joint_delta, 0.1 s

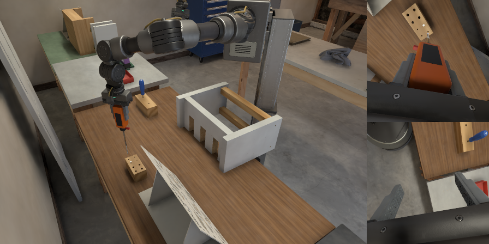R joints 112 57 -107 114 -67 23 15, 472 -294 430, -1 37 -93, 68 69 27, 88. L joints 107 60 -127 81 -69 13 -161, 504 557 308, 0 -1 -100, 100 -3 0, 42. Torso joints 895. Base. Camera 19 1371 937, 20 -78 -59, -97 -25 -1

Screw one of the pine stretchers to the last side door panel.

R486482503502508490525500 L501498506499488506532490 B500500500
